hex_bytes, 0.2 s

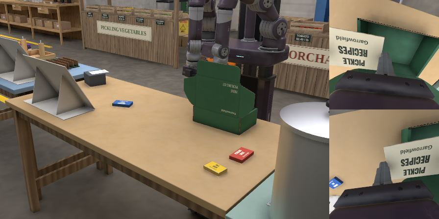R 134 536 1650, -4 100 3, 78 5 -63, 0. L 256 540 1552, 1 100 0, 78 -1 -63, 0. Base. Camera 662, 0 36 93, 100 0 0

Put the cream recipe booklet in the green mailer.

7E7A1481F7FF7FF80FFF77D5A128267FC7FC819F25800800800
